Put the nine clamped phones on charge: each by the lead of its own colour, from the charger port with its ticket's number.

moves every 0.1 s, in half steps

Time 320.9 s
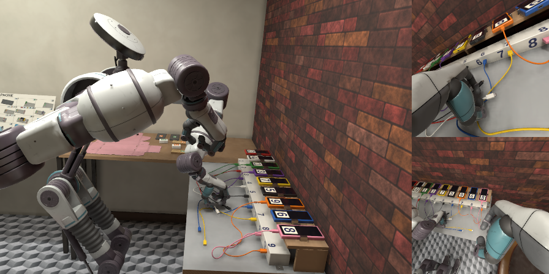C516 R502567472464580547591542497009t524537633i526579635m508554593e397562419 L525668568505600502411505456003t524459632i527425634m508446592e521558651

L504514492498498504500t501497499i501504499m500500498e498524504
L502514498t500501502i500498502m500500502e499530510
L500510500e498522508
hold
Lt499501500
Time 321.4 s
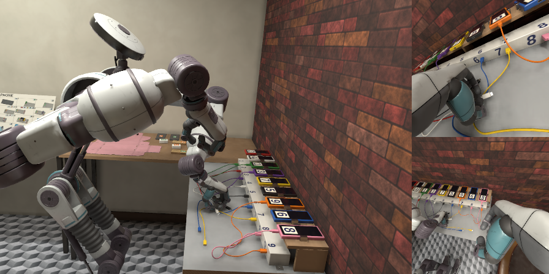C516 R502566473464580547591542497009t524537633i526579635m508554593e397562419 L526671567503600501411503455002t525458633i527425636m508446593e521563652

Lt499501500
hold
hold
hold
hold
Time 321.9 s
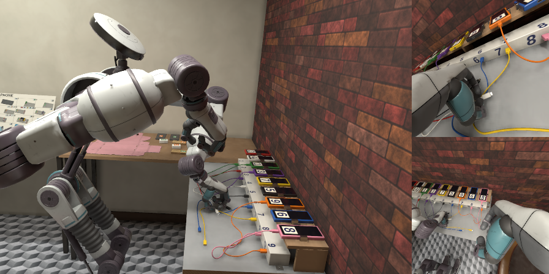C516 R501567472464580547591542497009t524537633i526579635m508554593e397562419 L525671567503600501411503455003t524459633i527425636m508446593e521563652

hold
hold
hold
hold
L498500500t500497500i500503500
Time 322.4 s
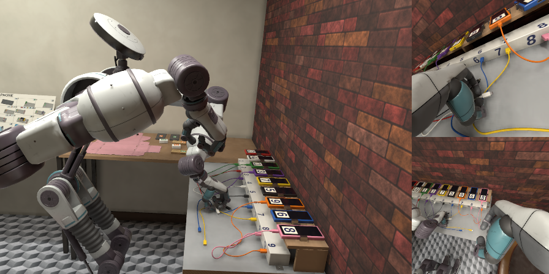C516 R501567472464580547591542497009t524537633i526579635m508554593e397562419 L525671567503600501411503455003t524459633i527425636m508446593e521563652

L496500498t500495500i500505500
L496500498t500495500i500505500
L498500498t500496500i500505500
Lt500497500i500505500
Lt500497500i500505500
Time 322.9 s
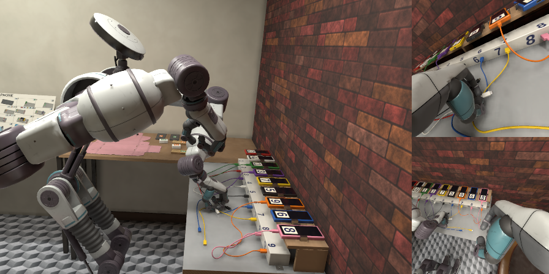C516 R501567472464580547591542497009t524537633i526579635m508554593e397562419 L525671567503600501411503455000t524453633i527432636m508446593e521563652

Lt500496500i500503500
Lt500500499i500501499
Lt502493496i502508495m500500498
Lt503486491i504515490m500501496
Lt504479487i505520486
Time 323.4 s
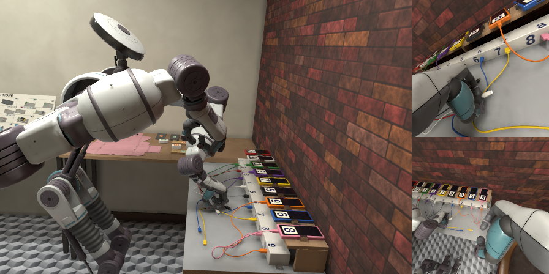C516 R501567472464580547591542497009t524537633i526579635m508554593e397562419 L525671567503600501411503455000t524452633i528434636m508446591e521563652

Lm500500496
Li505521486m500500496
Lm500500496
L500492500i505521485m500500496
L498478502
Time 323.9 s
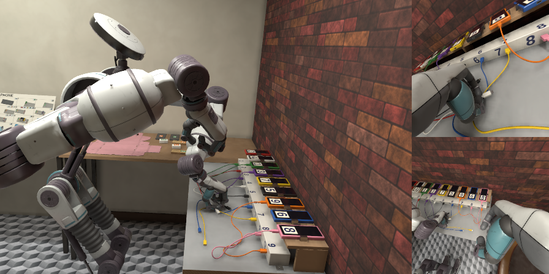C516 R502567472464580547591542497009t524537633i526579635m508554593e397562419 L525670567503600501411503455000t524452633i527434637m509446585e521563652

L498464502t504479487m500500496
L498454502
L502436508500496500500m500500496
L503418518498488500500
L506416542496480502500t504478487i505522484m500499498
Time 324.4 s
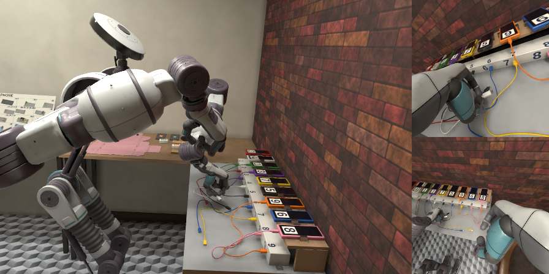C516 R502567472464580548591542497009t524537633i526579635m508554593e397562419 L525653570503600500414503450000t524452633i527434637m509446580e520554657

L512432571494476504500t504477486i505523483m500498499
L517450593494470504500m500498499
L518460603494468504500
L518466603492466506500i505523482
L518470599492464506500
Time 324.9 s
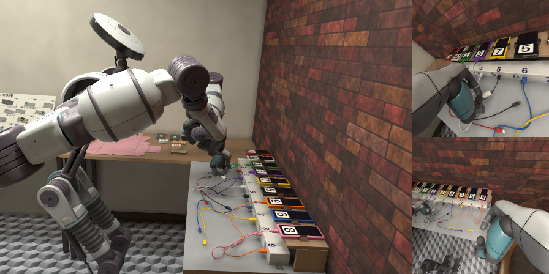C516 R502567473464580548591542497009t524537633i526579635m508554593e397562419 L529641592500600494429496430000t524452633i528434637m509444579e514547683

L517474597494464508500e463486592
L517478595494464508500e461486586
L517482595494464508500
L517488597494464508500
L517492597496464508500
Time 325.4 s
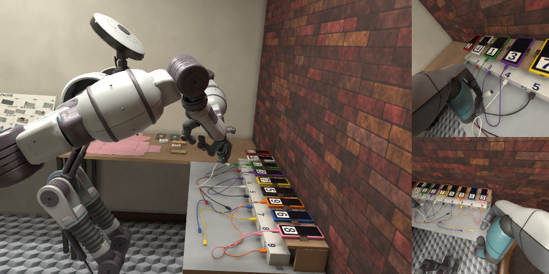C516 R501567472464580548591542497009t524537633i526579635m508554593e397562419 L534635621496599486461485409000t524452633i528434637m509444579e503545707

L517498597497464510500
L518504599495464510500e450506569
L520510603495464510500e448506567
L520514605495466510500e449510559
L518520605497470510500e451514553
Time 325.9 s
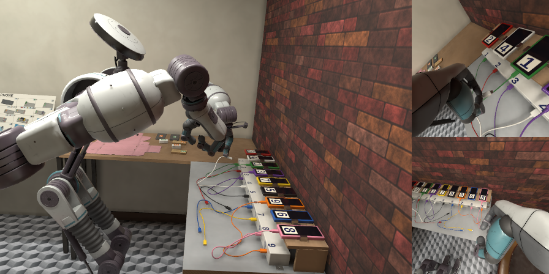C516 R501567472464580548591542497009t524537633i526579635m508554593e397563419 L538638648492597479494478403000t524452633i528434637m509444579e489547726

L520520599497474510500e455514547
L519520589496478508500e462512536
L520518571498482506500
L525514553500488504500
L528516538500492502500
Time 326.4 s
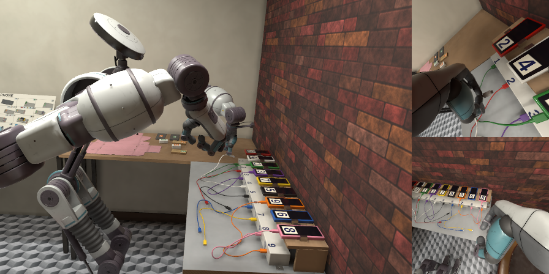C516 R501567473464580547591542497009t524537633i526579635m508554593e397562419 L543642667490596475511476404000t524452633i528434637m509444579e480550735

L534516530
L539514522
L543514516502500500500
L543514510
L540514502
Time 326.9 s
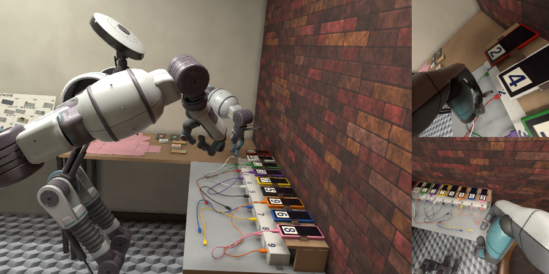C516 R501567472464580547591542497009t524537633i526579635m508554593e397562419 L555647673489596475513476404000t524452633i528434637m509444579e482553733

L528508498
L514502499
hold
hold
L498500500500500498500
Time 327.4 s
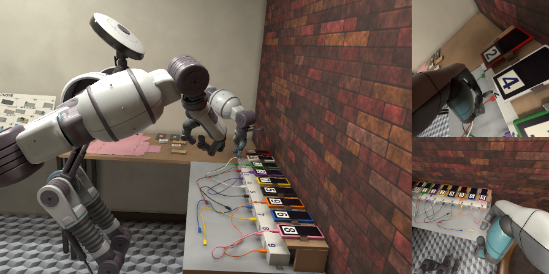C516 R501567472464580547591542497009t524537633i526579635m508554593e397562419 L557647673490596475513477404000t524452633i528434637m509444579e485553731

L500500500504500494500
L502498498510502491500e504488496
L502498496513502487500
L502498494517504483500
L502500496519504481500
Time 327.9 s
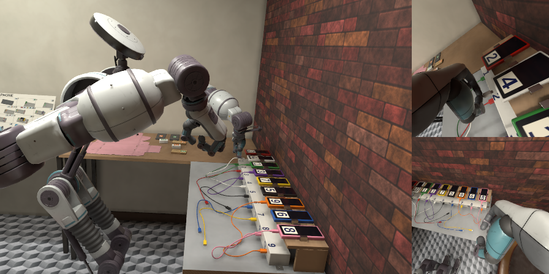C516 R501567472464580547591542497009t524537633i526579635m508554593e397562419 L558647672501599486509486401000t524452633i528434637m509444579e485552730

L502498498517504483500
L502498498513502487500
L502498498511502489500
L502500498
hold
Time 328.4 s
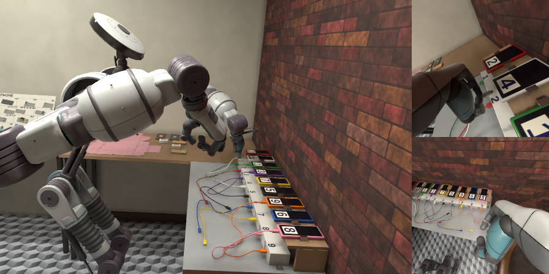C516 R501567472464580547591542497009t524537633i526579635m508554593e397562419 L559647672510599496506495400000t524452633i528434637m509444579e487551728

hold
hold
L504500500504500498500
L508500500508502496500
L508502500
L510500499502500500500
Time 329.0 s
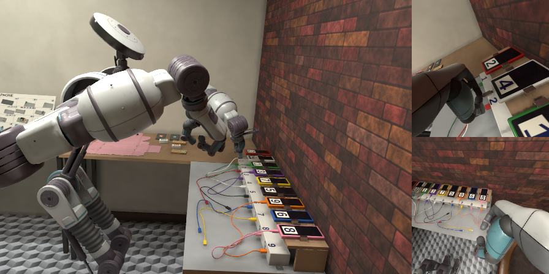C516 R502567472464580547591542497009t524537633i526579635m508554593e397562419 L561647673512599499505498400000t524452633i528434637m509444579e488551727

L512500501
L516500501
L520500501
L524500501
L522500499
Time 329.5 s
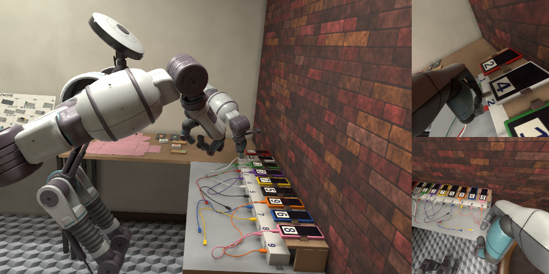C516 R501566472464581547591542497009t524537633i526579635m508554593e397562419 L563647673511599499505499400000t522451633i527433637m509444579e490551725

hold
hold
R505518514494508502500i500498500 L510502501t505483490i504519487
R506538528488518507500t500504500i501496500 L508500500t501494497i501507496
R506554542481530511500t501505498i501495498m500500499 L506500500t500501500i500499500
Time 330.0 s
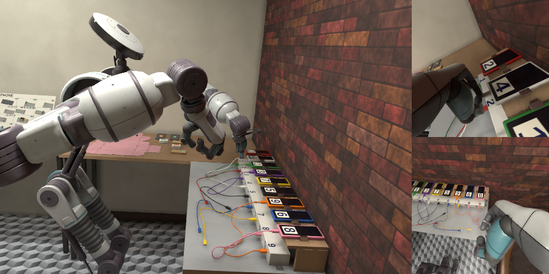C516 R501572476466582546589544486006t524539633i527577635m508554593e397562419 L563647673512599499505499400000t522451633i527433637m509444579e490551725

R505562552475538513500t500500501i500499500m500501500e522494501 L502502500
R503564554471544516500t500501500i500499500m500500501 L500502500t500502500i500499500e500494500
R503560550469550516500t500505498i501493498m500500499 L498500500i500498500
R503554546471552514500t499500500i500499500m500499500 L496494500t500504500i499496500
R503554546473550514500t500502499i500498499m500500499 L490496501t501506500i499491499m500501504
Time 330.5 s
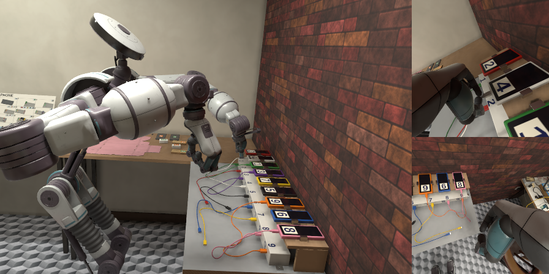C516 R502589489473589537565545439000t524542632i527572634m508554592e406557419 L562646673512599499505499400000t522455633i527430637m509444579e489550726

R502550544473552514500t500498502i499504502m500500501 L484480503t502509500i499490499m500502508
R502548542473552514500 L474466505t502508500i499492499m500502509
R500548542473554512500t500499501 L466460510500502502500t501505500m500501509
R500548542474554509500i500501500 L459456514498506502500m500500506
R502546540476554509500e606472526 L447446523496518504500m500499504
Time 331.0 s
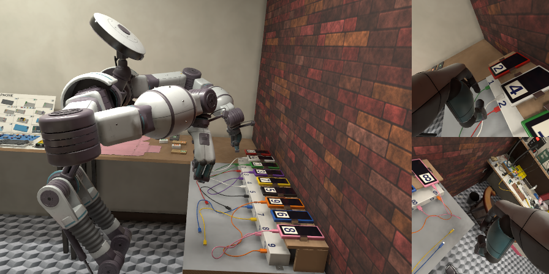C516 R503602500480594528521532408003t524541633i527575635m508554593e431549422 L554636675511599498501498400009t524463633i526420636m509446591e483546731

R502544538476554509500e606472532 L434434532492528508500m500499502
R502542540478556507500e602478536 L424426538489538511500
R500546540480556507500e598476541 L420426542487544513500m500500501
R502544540480556507500e591460545 L424422544485550511500e424496544
R504542538480558505500e583456547 L428422544480552509500e346506571
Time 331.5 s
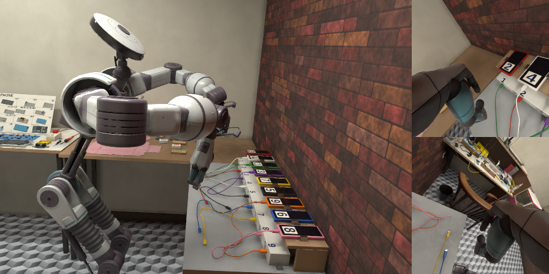C516 R504614510486597520474516405003t524541633i527575635m508554593e457541433 L535618684499599488468488406010t524463633i526420636m509446593e454541751

R506546538482558503500e577478544 L433426548474554507500
R502548540484558501500e568498540 L435428550474552507500
R504548542486558501500e560508539 L441426549474552505500
R506552540488558501500e550514531 L443428549472550504500
R506552542488558499500e546516532 L447424553470550502500
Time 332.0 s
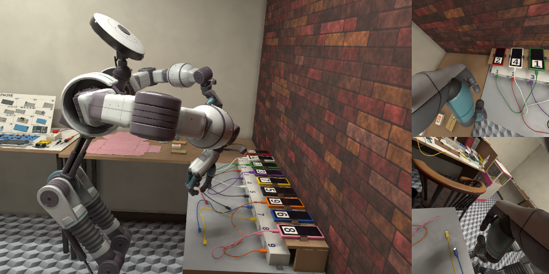C516 R505629521494599510424502435003t524541633i527575635m508554593e475540444 L516596697483593468427466441010t524463633i526420636m509446593e414550764

R504556542488558497500e540520528 L445424555468548500500
R506556544492556494500e529532520 L443420557468546500500
R504556542494554494500e519540511 L443418559468542498500
R504558534496548496500 L449424553472534498500
R505558526496540496500 L455432547478526499500
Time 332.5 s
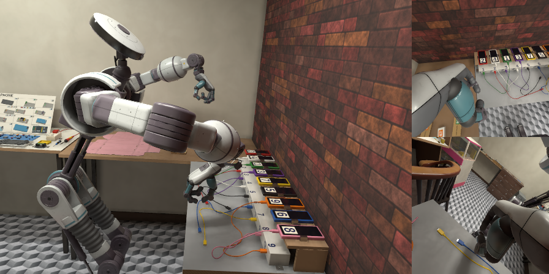C516 R506644532500600503402501479003t524541633i527575635m508554593e484548450 L500574711470583453411459483010t524463633i526420636m509446593e392562764

R505560518498536494500 L466450536486518501500
R503562512500530494500 L479466525490510501500
R500562506500518496500e504522502 L491482511
R500562502500508498500 Le502494500
R500554500
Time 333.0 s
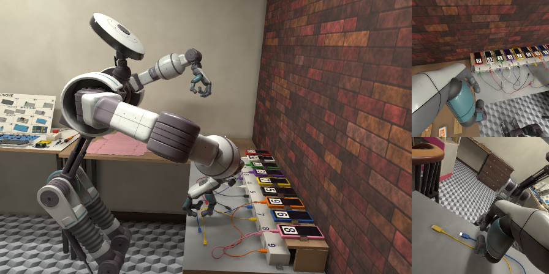C516 R507661535503600501400503498003t524541633i527575635m508554593e486555452 L496568715468581451410458491010t524463633i526420636m509446593e389563764

R502542500 L502500502
R500526500
R500506500
hold
hold
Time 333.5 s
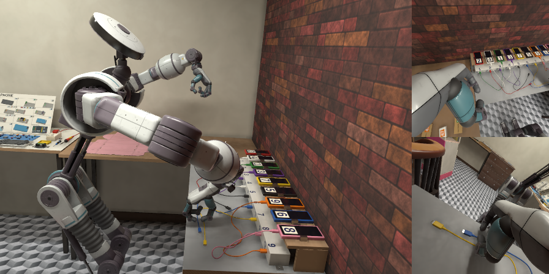C516 R507665535503600501400503498003t524541633i527575635m508554593e487558453 L496568715467580450410458491010t524463633i526420636m509446593e389563764

R502510492500502498500
R503520484500504498500
R501524486
R500520492
R500518498
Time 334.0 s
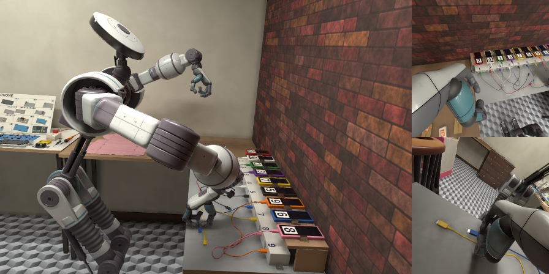C516 R507670532504600501400504500003t524541633i527575635m508554593e486560452 L496568715467580450410458491010t524463633i526420636m509446593e389563764

R502516500
R500510502
hold
hold
hold
R500498498t500504500i500497500
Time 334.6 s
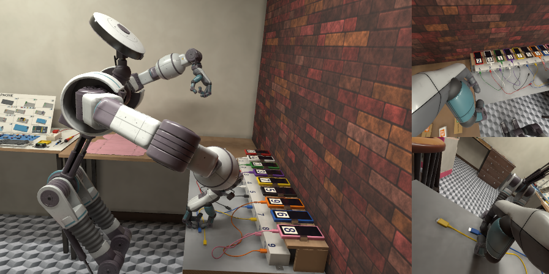C516 R507672532504600501400504499003t524541633i527575635m508554593e486561452 L496568715467580450410458491010t524463633i526420636m509446593e389563764

R502496498t500505500i500496500
Rt500505500i500495500
Rt500504500i501495500
Rt500503500i501495500
Rt500503500i501495500
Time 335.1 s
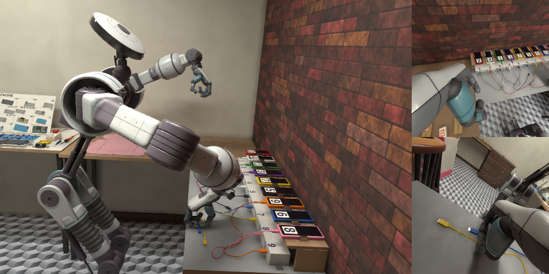C516 R508671532504600501400504499000t524547633i528569635m508554593e486561452 L496568715467580450410458491010t524463633i526420636m509446593e389563764

Rt500504500
Rt500500499i499500500
Rt501508495i501492495m500500498
Rt503516489i503484489m500499496
Rt504523485i505479485
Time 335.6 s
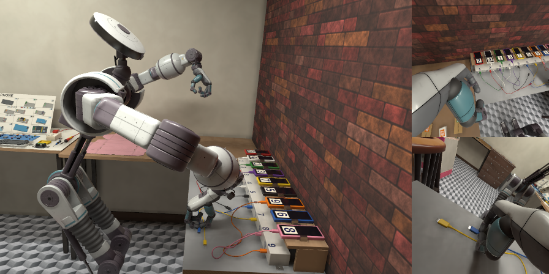C516 R508671532504600501400504499000t524548633i528566635m508554590e486561452 L496568715467580450410458491010t524463633i526420636m509446593e389563764

Ri505479485m500500496
R498498500m500500496
R498486500i505479485m500500496
R498474500m500500496
R500462500
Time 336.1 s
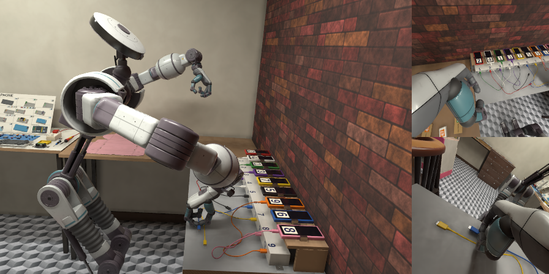C516 R507668532504600501400504499000t524549633i528566635m509554585e485560451 L496568715467580450410458491010t524463633i526420636m509446593e389563764

R500452500m500500496
R500430500
R500412502m500500496e483460483
R503404514500498502500e496456496
R504410528500494502500m500501498e509462510
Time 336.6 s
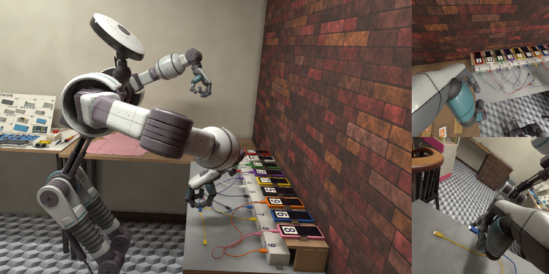C516 R507646534504600502400504498000t524549633i528566635m509554580e482551448 L496568715467580450410458491010t524463633i526420636m509446593e390563764

R504420544500486502500e528462529
R503432554498480504500
R505436558498474504500
R507436558498470504500
R505438556498466506500
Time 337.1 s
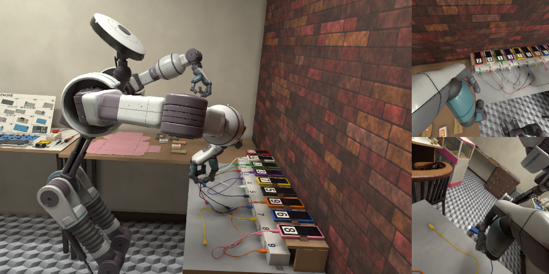C516 R508627548502600501403502476000t524549633i528566635m509555579e492542459 L496568715467580451410458491010t524463633i526420636m509446593e390563764

R505440554498464506500e548464563
R517444547498464504500e544462566
R530454534498464504500
R540484502500464506500e522484537
R548510469500464504500e507472520
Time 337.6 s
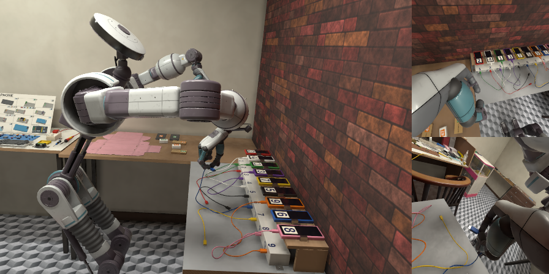C516 R514617556497600500415498447000t524549633i528566635m509555579e502534473 L496568716467580450410458491010t524463633i526420636m509446593e390563764

R547528449500464504500e500482508
R545534445500464504500e498486502 Le498492500
R543538446500462504500e498484502
R545536447502462502500e496490496
R547540445502464502500
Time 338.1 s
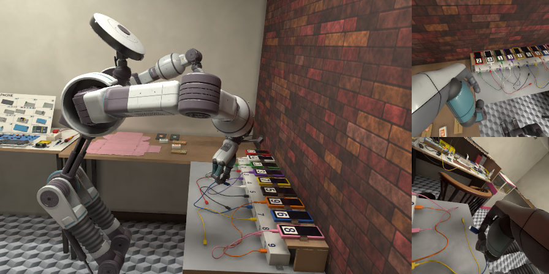C516 R527627541492600500441495419000t524549633i528566635m509555579e501530474 L496568715467580450410458491010t524463633i526420636m509446593e389563764

R549540441502464502500
R551544437502464502500
R551544437502466502500
R549538447500472500500e493512486
R544532458500478500500e496504492
